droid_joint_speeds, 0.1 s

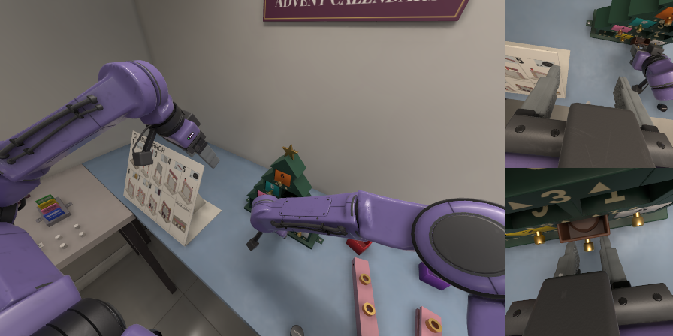R joints 119 -14 51 86 -64 -68 127, 506 85 904, 45 -12 -88, -25 -97 0, 30. L joints 155 77 63 120 -38 -110 64, 439 298 1200, 45 -12 -88, -25 -97 0, 72. Torso joints 740. Base. Camera 130 33 1468, 72 30 -62, 38 -93 0

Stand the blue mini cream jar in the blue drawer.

[-0.03, 0.03, -0.04, -0.05, -0.08, 0.07, -0.09, 0.68, 0.00, 0.00, 0.00, 0.00, 0.00, 0.00, 0.00, 0.23, 0.000, 0.000, 0.000, 0.00]
